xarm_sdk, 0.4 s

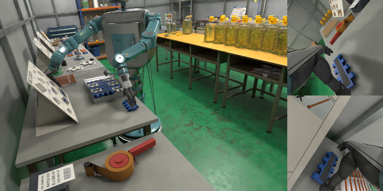R 610 -360 895, -7 -5 -100, 34 -94 2, 96, tips 15 -25 115, 21 119 115, 4 120 117. L 676 256 893, -4 8 -100, -75 -66 -2, 96, tips 15 26 115, 21 -119 116, 4 -120 117. Base. Camera 1526 683 1365, -84 -33 -43, -33 94 -8
right.set_servo_cartesian([610.0, -360.2, 894.7, 178.7, 4.8, 19.9])
right.set_gripper_position(850)
right.move_thumb(15.3, -25.3, 115.1)
right.move_index(21.2, 119.3, 115.5)
right.move_middle(4.2, 119.5, 117.2)
left.set_servo_cartesian([676.4, 255.7, 893.1, -179.0, 5.0, -48.3])
left.set_gripper_position(850)
left.move_thumb(15.0, 25.8, 115.0)
left.move_index(21.1, -119.0, 116.1)
left.move_middle(3.9, -119.8, 117.3)
base.move(0.0, 0.0, 0.0)

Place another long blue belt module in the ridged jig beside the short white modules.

right.set_servo_cartesian([608.6, -360.8, 874.5, 178.7, 4.8, 19.9])
right.move_thumb(15.2, -25.2, 115.1)
right.move_index(21.2, 119.1, 115.5)
right.move_middle(4.2, 119.6, 117.1)
left.set_servo_cartesian([676.3, 256.0, 893.1, -179.0, 5.0, -48.3])
left.move_thumb(14.4, 25.7, 115.3)
left.move_middle(4.0, -119.9, 117.3)
base.move(0.1, 0.1, 0.0)
